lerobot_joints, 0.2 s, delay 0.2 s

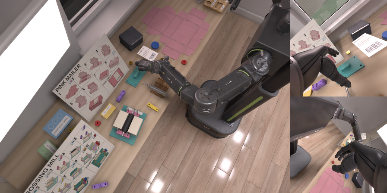R joints 132 55 -96 127 142 -65 -26, 303 -85 372, 0 -1 -100, -13 99 -1, 22, tips 13 22 105, 20 57 106, 5 57 105, -8 34 56, -18 33 50. L joints 103 72 -120 99 65 -33 47, 570 366 121, 11 -11 -99, -99 -2 -11, 81, tips 12 10 103, 20 -89 104, 6 -89 106, -8 -34 55, -18 -33 50. Torso joints 680. Base. Camera 256 904 1178, 19 -34 -92, -85 -53 2
{"right_j1.pos": 131.6, "right_j2.pos": 55.2, "right_j3.pos": -95.7, "right_j4.pos": 126.9, "right_j5.pos": 141.8, "right_j6.pos": -65.1, "right_j7.pos": -26.4, "right_grip.pos": 27, "right_thumb_x.pos": 12.6, "right_thumb_y.pos": 22.0, "right_thumb_z.pos": 104.6, "right_index_x.pos": 19.5, "right_index_y.pos": 56.9, "right_index_z.pos": 105.7, "right_middle_x.pos": 4.8, "right_middle_y.pos": 56.6, "right_middle_z.pos": 105.4, "right_ring_x.pos": -8.4, "right_ring_y.pos": 33.5, "right_ring_z.pos": 55.6, "right_little_x.pos": -18.1, "right_little_y.pos": 32.7, "right_little_z.pos": 49.7, "left_j1.pos": 103.2, "left_j2.pos": 71.5, "left_j3.pos": -120.0, "left_j4.pos": 99.4, "left_j5.pos": 65.2, "left_j6.pos": -33.1, "left_j7.pos": 46.7, "left_grip.pos": 100, "left_thumb_x.pos": 12.4, "left_thumb_y.pos": 10.3, "left_thumb_z.pos": 103.0, "left_index_x.pos": 20.3, "left_index_y.pos": -89.0, "left_index_z.pos": 104.4, "left_middle_x.pos": 5.5, "left_middle_y.pos": -89.5, "left_middle_z.pos": 105.5, "left_ring_x.pos": -8.5, "left_ring_y.pos": -34.3, "left_ring_z.pos": 55.0, "left_little_x.pos": -17.6, "left_little_y.pos": -33.1, "left_little_z.pos": 49.7, "t1.pos": 679.6, "forward.pos": 0.0, "left.pos": 0.0, "turn_left.pos": 0.0}

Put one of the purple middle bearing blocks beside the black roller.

{"right_j1.pos": 131.6, "right_j2.pos": 55.2, "right_j3.pos": -95.7, "right_j4.pos": 126.9, "right_j5.pos": 141.8, "right_j6.pos": -65.1, "right_j7.pos": -26.4, "right_grip.pos": 27, "right_thumb_x.pos": 12.8, "right_thumb_y.pos": 22.6, "right_thumb_z.pos": 104.6, "right_index_x.pos": 19.5, "right_index_y.pos": 56.4, "right_index_z.pos": 105.7, "right_middle_x.pos": 4.9, "right_middle_y.pos": 57.1, "right_middle_z.pos": 105.6, "right_ring_x.pos": -8.4, "right_ring_y.pos": 33.6, "right_ring_z.pos": 55.6, "right_little_x.pos": -17.9, "right_little_y.pos": 32.6, "right_little_z.pos": 49.5, "left_j1.pos": 95.9, "left_j2.pos": 73.3, "left_j3.pos": -114.9, "left_j4.pos": 97.1, "left_j5.pos": 45.0, "left_j6.pos": -38.0, "left_j7.pos": 81.9, "left_grip.pos": 100, "left_thumb_x.pos": 12.5, "left_thumb_y.pos": 10.4, "left_thumb_z.pos": 102.8, "left_index_x.pos": 20.3, "left_index_y.pos": -88.7, "left_index_z.pos": 104.3, "left_middle_x.pos": 5.5, "left_middle_y.pos": -89.4, "left_middle_z.pos": 105.5, "left_ring_x.pos": -8.5, "left_ring_y.pos": -34.4, "left_ring_z.pos": 55.1, "left_little_x.pos": -17.3, "left_little_y.pos": -33.1, "left_little_z.pos": 49.6, "t1.pos": 679.6, "forward.pos": 0.0, "left.pos": -0.2, "turn_left.pos": 0.0}
